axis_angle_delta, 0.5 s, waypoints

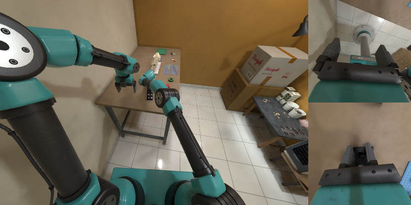R 897 97 34, 51 8 -86, 16 -99 1, 31. L 550 206 257, 0 0 -100, 0 -100 0, 94. Camera 49 4 699, 67 3 -74, 5 -100 0

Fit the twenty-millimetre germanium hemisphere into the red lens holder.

right position: 0.0 0.0 0.1; rotation: 0.16 -0.80 -0.59 0.1; gripper: 2.5
